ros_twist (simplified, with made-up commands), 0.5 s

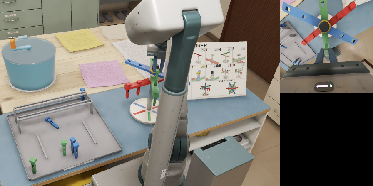R 450 -216 1131, 0 -1 -100, -50 -87 0, 17. Base. Camera -497 534 1901, 65 -46 -60, -51 -85 10

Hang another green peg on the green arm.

twist: {linear: {x: 0.001, y: 0.000, z: -0.064}, angular: {x: 0.00, y: 0.00, z: 0.00}}
gripper: {position: 0.000}
cmd_vel: {linear: {x: 0.000, y: 0.000}, angular: {z: 0.000}}
